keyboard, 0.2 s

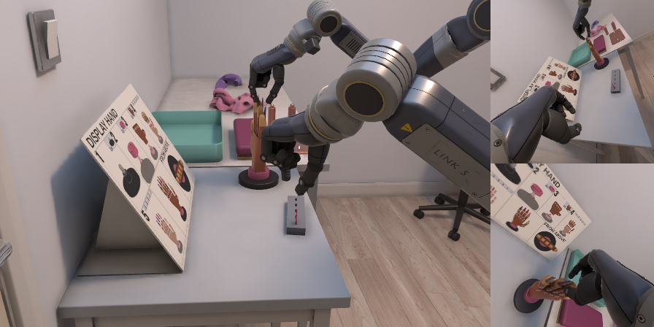R 45 260 1051, -10 98 18, -99 -11 2, 7, tips 15 31 124, 16 62 126, 6 43 69, -10 41 61, -22 40 55. L 74 271 590, -10 98 17, 49 20 -85, 11, tips 15 -28 124, 15 -66 126, 6 -44 74, -10 -40 66, -21 -39 59. Base. Camera 494, 0 38 92, 100 0 0

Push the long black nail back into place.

R> middle 0 1 2 ring 0 0 1 little 0 0 1 L> x1
